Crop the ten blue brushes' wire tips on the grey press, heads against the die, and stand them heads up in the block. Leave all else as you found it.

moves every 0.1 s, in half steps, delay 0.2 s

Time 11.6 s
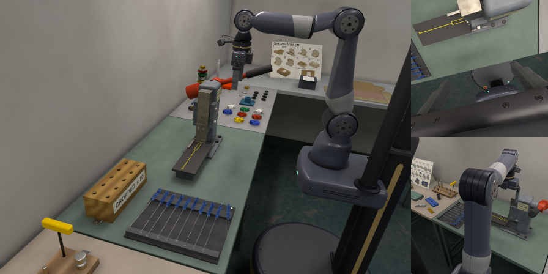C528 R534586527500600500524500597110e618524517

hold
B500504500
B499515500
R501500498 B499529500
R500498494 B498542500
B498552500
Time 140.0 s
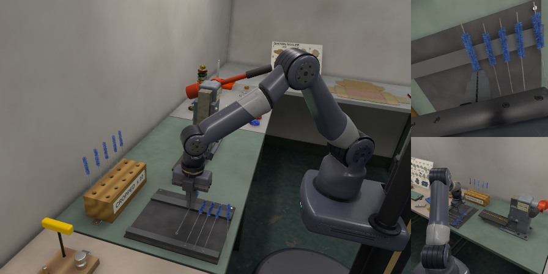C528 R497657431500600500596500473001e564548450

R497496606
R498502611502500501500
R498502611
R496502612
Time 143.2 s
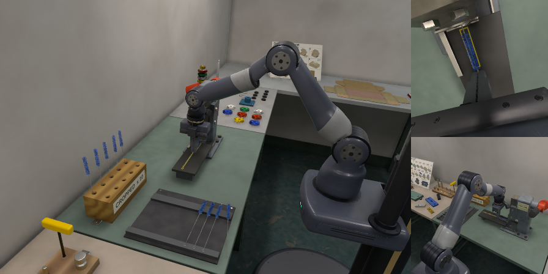C528 R496654511500600500596500472001e563551488

R505498509
hold
hold
R502498501502500499517
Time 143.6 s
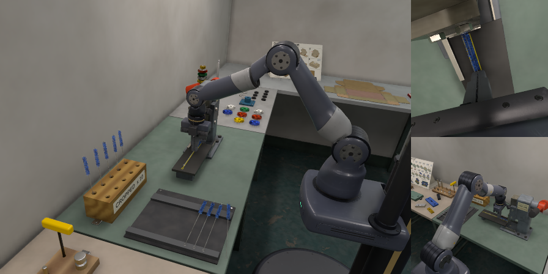C528 R497654513500600500596500472001e564551489

hold
R502496499
R502492499
R504478499
R510462499
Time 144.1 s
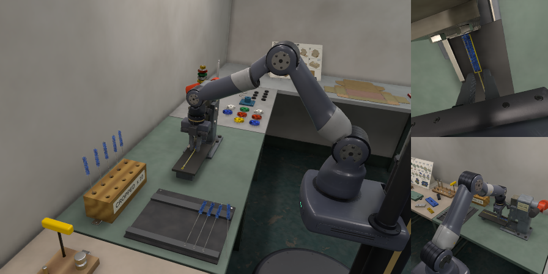C528 R497654513500600501596500472018e564551489

R531446493
R555438487
R572432482
R580430482
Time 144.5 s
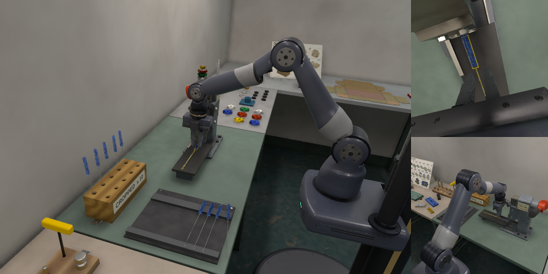C528 R498648513500600501596500472018e568546487

R582426488
R580426496
R576424510
R571422527
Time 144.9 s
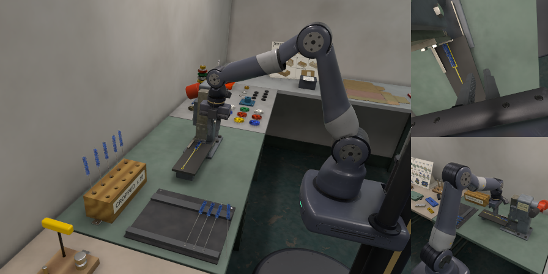C528 R516631510500600501596501472018e585533482

R563422543
R555424556
R547428565
R541430573
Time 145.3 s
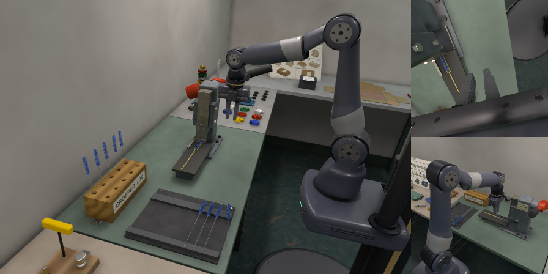C528 R532614515499600501596501472018e602526478

R538432576
R538432578500500500500
R540434576
R540434576
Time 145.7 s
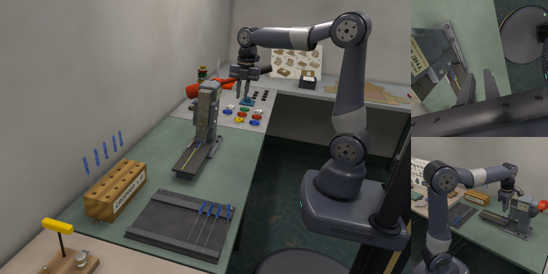C528 R541599530500600500596500472018e607525480

R538432576
R538434576
R538442576
R539454574
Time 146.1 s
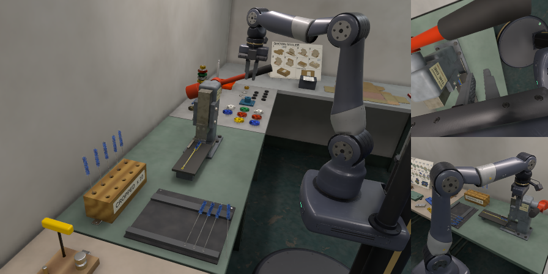C528 R548585545499600500596501472018e607526486

R533480555
R528508536
R526538511
R530560495
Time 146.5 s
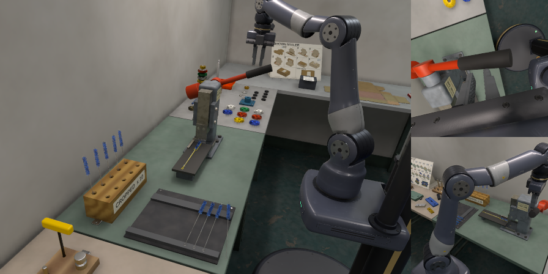C528 R557574563499600500596501472018e605529495

R531584493
R529598493
R522598495
R514592498
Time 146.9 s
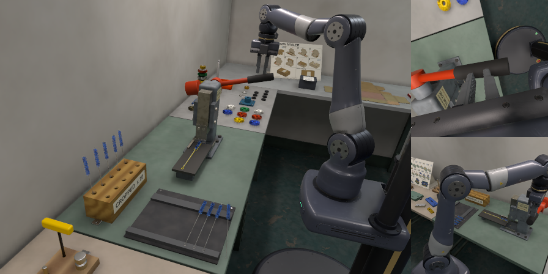C528 R563586563499600500596501472017e609528492

R504582501
R501576502
R497576503
R493580504
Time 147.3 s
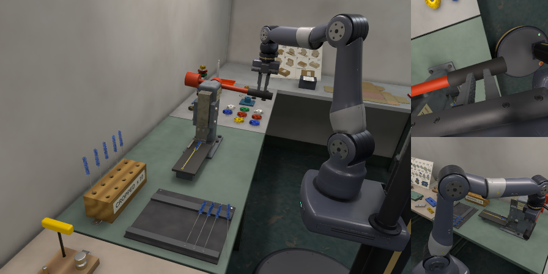C528 R566603562499600501596501472017e609528492

R493568504
R495554504
R499528502
hold
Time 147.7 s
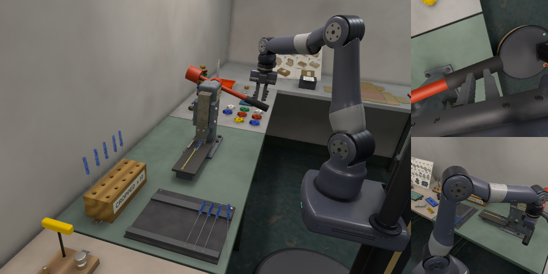C528 R564615563498600501596502472018e608529495

hold
R504494501
R508472500
R510438499
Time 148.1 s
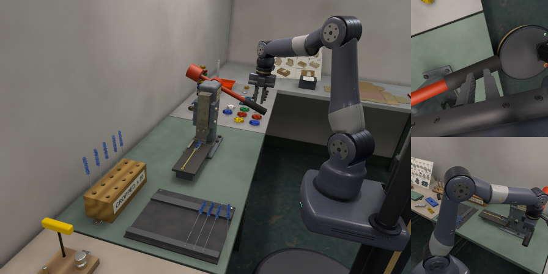C528 R564617563498600501596502472018e607530496

R508414500
R499400502
R489400505
R478402509
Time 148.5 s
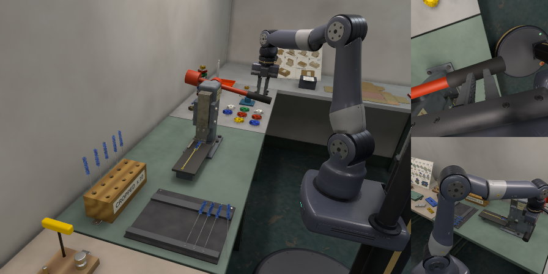C528 R566603562499600500596501472017e609528492

R470408511
R467426508
R469452501
R470480476
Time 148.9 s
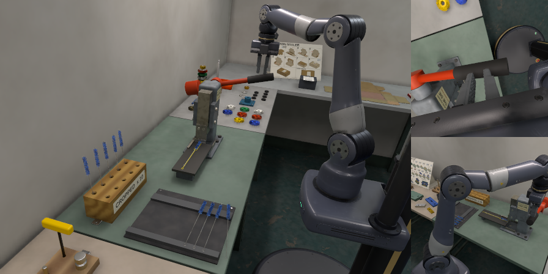C528 R562581564500600500596500472017e608529494

R468504449
R467530433
R465552425
R462564422
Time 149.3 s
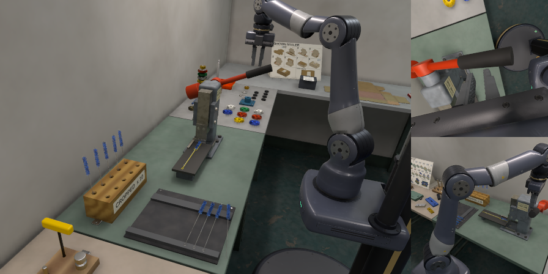C528 R555575559500600500596500472018e605529493

R462566424
R465566425
R465564425
R465564425
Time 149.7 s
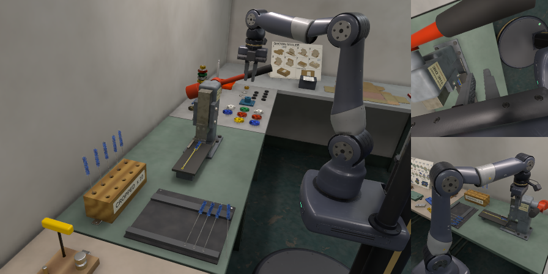C528 R547589542500600501596500472018e607526484

R462566424
R461566426
R458568431
R453570441
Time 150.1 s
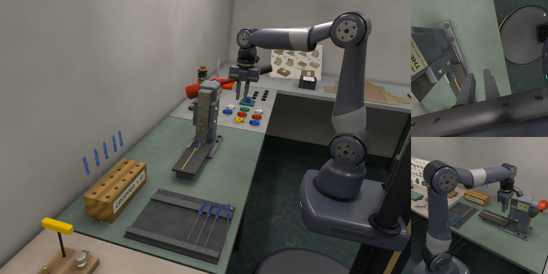C528 R540601528500600501596500472018e606525479

R445574450
R435574465
R429572480
R424572496
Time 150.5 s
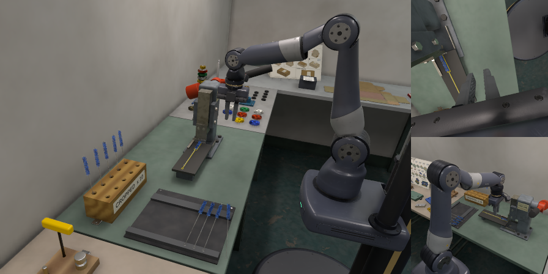C528 R528619512500600501596500472018e598528479

R421568509
R419566516
R424564517
R441562514
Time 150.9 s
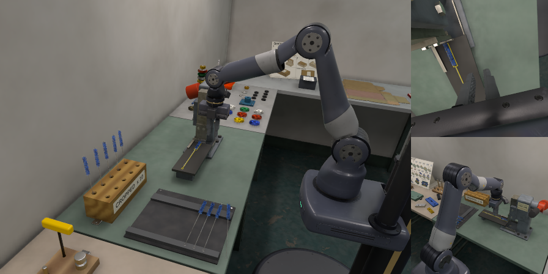C528 R511635510500600501596500472018e580537483

R461558510
R481546506
R497534503
R502516501
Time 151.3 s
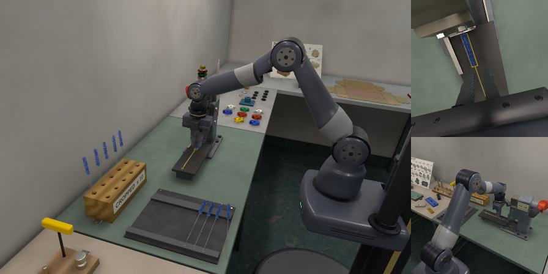C528 R497649513500600500596500472018e566548488

hold
hold
R502498499500500500482
hold
hold
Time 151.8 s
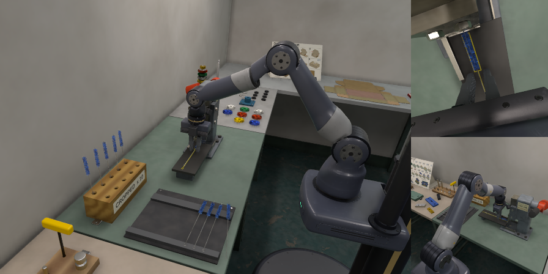C528 R496654513500600501596500472018e564551489

hold
hold
hold
R498496486
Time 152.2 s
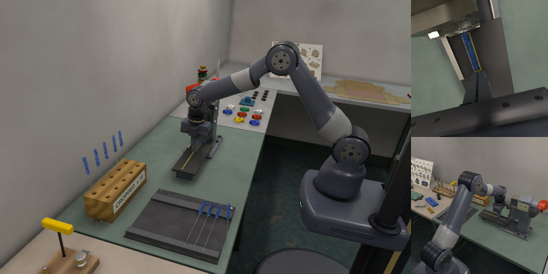C528 R496654513500600501596500472001e564551489

R491490471
R488482466505496503500
R483474465512492505500
R475464458519486509500
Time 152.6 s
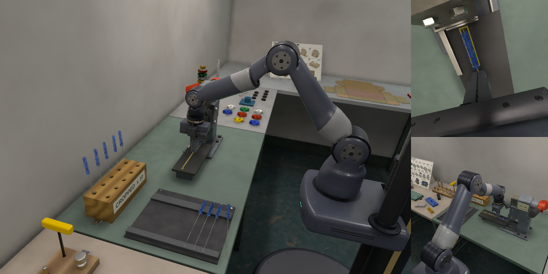C528 R495653510500600501596500472001e563550487

R469456453526482511500
R468452449528482510500
R467452447528482510500
R465452448528482510500
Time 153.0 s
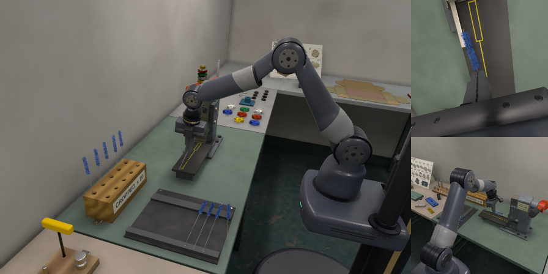C528 R490646501493599514598509482001e565546478

R465452446528480510500
R465456446529480512500
R464462444529482512500
R461468441528482510500
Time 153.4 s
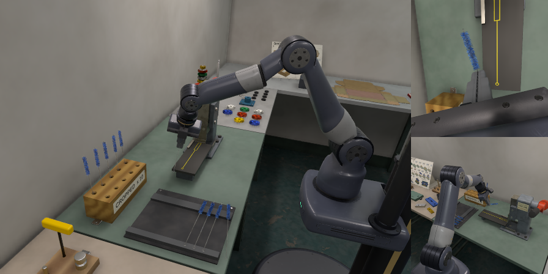C528 R482636489482593534598519500001e567543467

R461474441528480510500
R460478439528480510500
R460478437529482512500
R460480437529482512500
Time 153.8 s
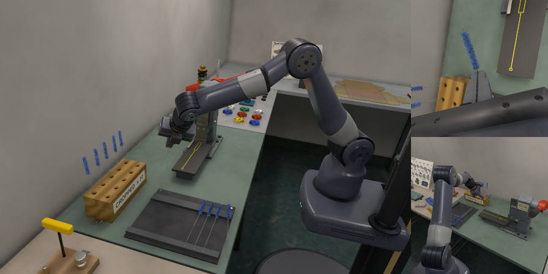C528 R473629475469581549595525519001e567544458

R460478437528480510500
R459480435528480510500
R459480435529480512500
R461478434529480512500
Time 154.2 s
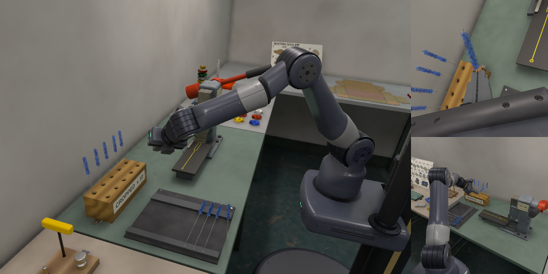C528 R465625463456568559590527535001e564549448

R461478434528482510500
R459478435528482510500
R459478435529480512500
R461478434529480512500
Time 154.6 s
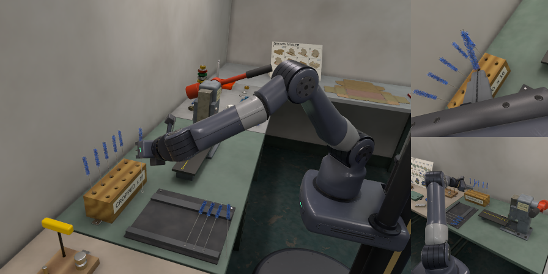C528 R455620446441548565580523556001e560556438

R461478433528480510500
R461480441528480510500
R460484452529480512500
R459490475529480512500
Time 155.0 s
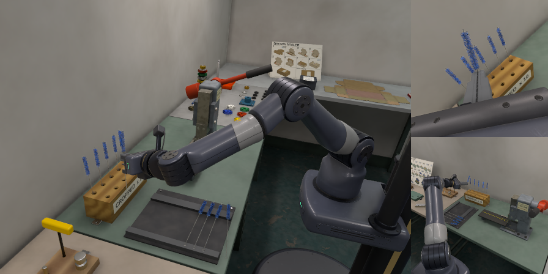C528 R446615431428528564569516571001e556565430

R463498497526482511500
R471500509521486508500
R482500510514490506500
R494500506
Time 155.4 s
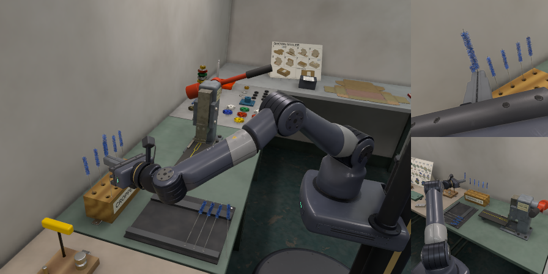C528 R438613424419511558558506581001e553574428

hold
hold
hold
hold
R503496503
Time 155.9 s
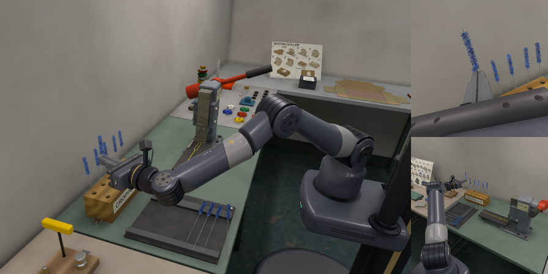C528 R434614425415503553553501585001e551575429

hold
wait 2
R502508501
R502520501
R502534501
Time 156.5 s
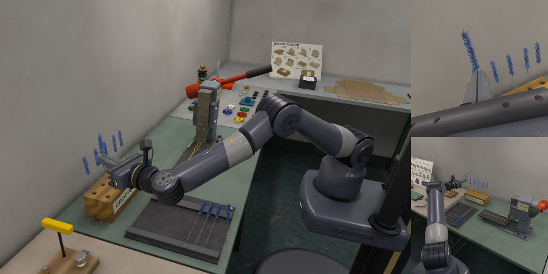C528 R434614425415503553553501585001e551575429

R502546501
R502558501
R502560501
R503550503
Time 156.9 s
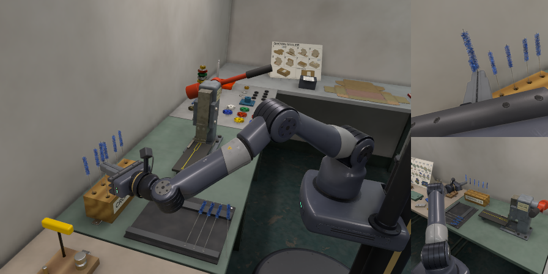C528 R434621425415503553553500585001e550579428

R503538503
R502520501
hold
hold
